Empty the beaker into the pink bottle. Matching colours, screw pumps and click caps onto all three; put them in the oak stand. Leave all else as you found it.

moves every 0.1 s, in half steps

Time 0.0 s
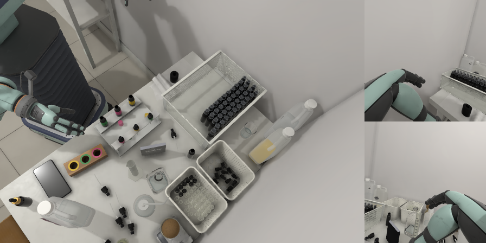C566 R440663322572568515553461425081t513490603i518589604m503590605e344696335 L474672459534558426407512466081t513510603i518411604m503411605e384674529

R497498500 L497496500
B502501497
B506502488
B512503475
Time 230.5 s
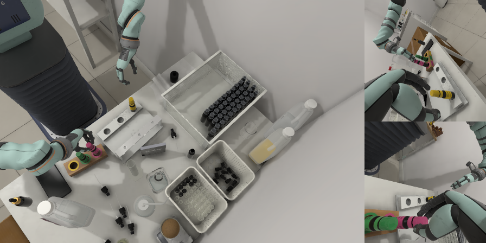C566 R442694312534594494518500598013t512525605i520550605m505551605e354651300 L472685377526595483550501586038t512486604i520435605m506435605e475616471

R499508504499500507500
R499510504
R497510503499500501500
R497510500
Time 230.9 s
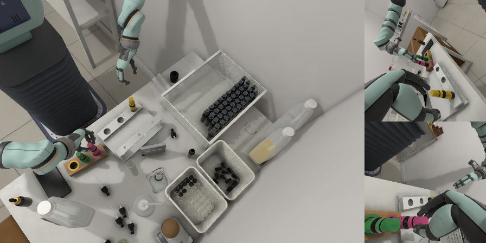C566 R442696313531595494518501598012t512525605i520550605m505551605e355651301 L472685377526595483550501586038t512486604i520435605m506435605e475616471

R497512500t500508498i499497499
Rt501509497i499496498
Rt501511497m500496499
Rt502511497
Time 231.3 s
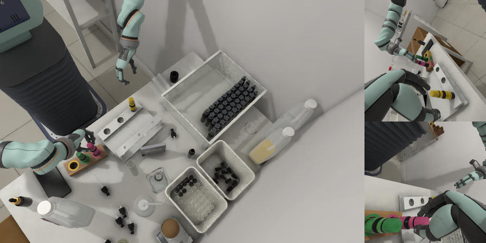C566 R442697313531595493518501598012t511525604i520549604m505550604e355652302 L472685377526595483550501586038t512486604i520435605m506435605e475616471

hold
hold
R497498500
R497492500
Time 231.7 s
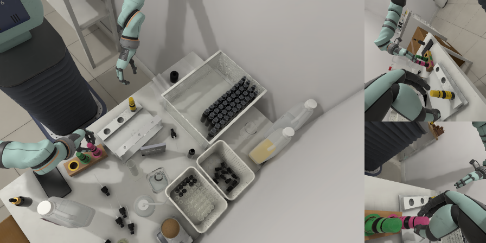C566 R442697313531595493518502598012t511525604i520549604m505550605e355651302 L472685377526595483550501586038t512486604i520435605m506435605e475616471

R499486501
R499480501
R496484502t501507498i500498499
hold
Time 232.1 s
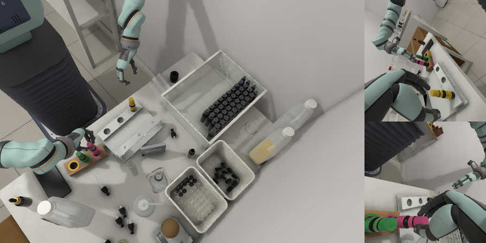C566 R442694313531595493517502598012t512526604i520550605m505551605e355650301 L472685377526595483550501586038t512486604i520435605m506435605e475616471

hold
hold
R497504500499500499500
R497510500497500497500
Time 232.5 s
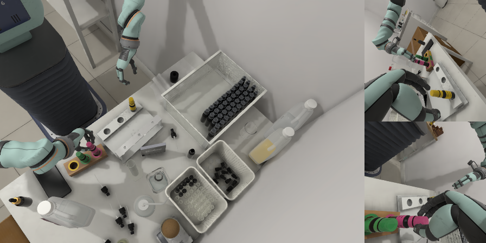C566 R442695313531595493518502598012t512526604i520550605m505551605e355650301 L472685377526595483550501586038t512486604i520435605m506435605e475616471

R497510500
R497508500
R497508500
R499508501
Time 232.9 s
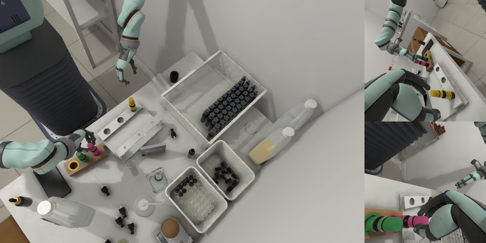C566 R442697312532594492517503598012t512526604i521550605m505551605e355652301 L472685377526595483550501586038t512486604i520435605m506435605e475616471

R499504501
hold
hold
R494504500
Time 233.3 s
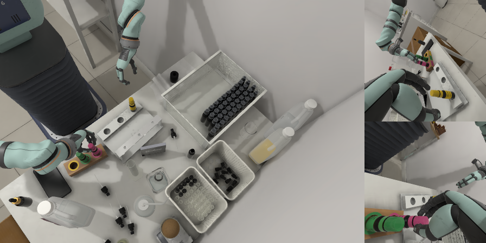C566 R442698313532594492518503598012t512526604i521550605m505551605e355652302 L472685377526595483550501586038t512486604i520435605m506435605e475616471

R496510502
R497512500
R497510500e506500503
hold
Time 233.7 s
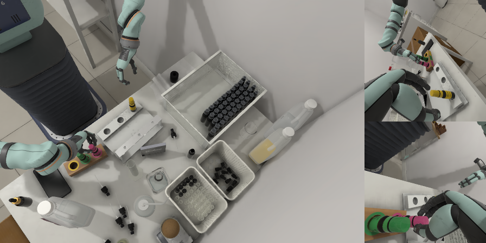C566 R442701313532595492517503598012t512526604i521550605m505551605e355654302 L472685377526595483550501586038t512486604i520435605m506435605e475616471

R497498500
hold
hold
Rt500503499i499498500m500498499
